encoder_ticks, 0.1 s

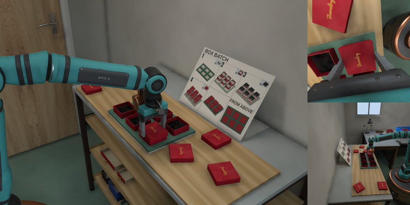R joints -1 4 103 0 73 -103, 689 9 70, 0 1 -100, -97 -24 0, 87. Camera 348 -932 780, 30 81 -50, 94 -34 0
2040,2094,3215,2052,2881,876,87

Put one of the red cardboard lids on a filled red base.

2040,2097,3226,2052,2868,876,86
